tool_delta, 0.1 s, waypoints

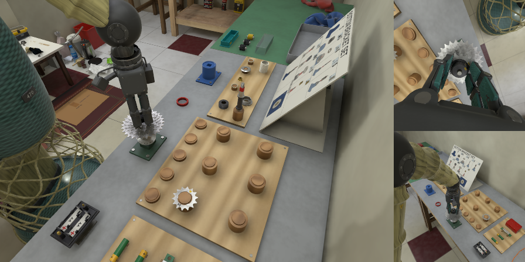R -154 418 460, -1 100 0, -33 0 94, 41. Camera 546, -1 73 68, 100 1 0

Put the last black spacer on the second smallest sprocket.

R500499499499500499513
